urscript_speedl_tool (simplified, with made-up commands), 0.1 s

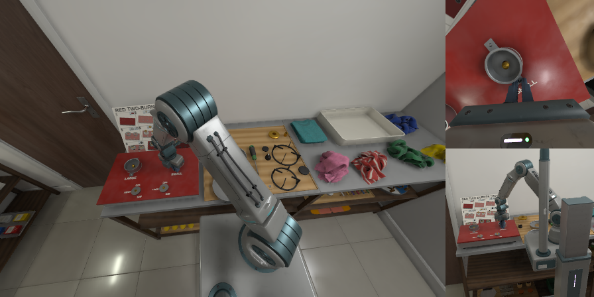R -243 668 405, 0 100 0, 91 0 -43, 7. Base. Camera 760, 0 78 63, 100 0 0

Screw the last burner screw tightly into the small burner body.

speedl(in_tool([-0.005, -0.002, 0.000, 0.00, 0.01, 0.05]), a=5)
rq_move(255)
set_base([0.000, 0.000, 0.00])
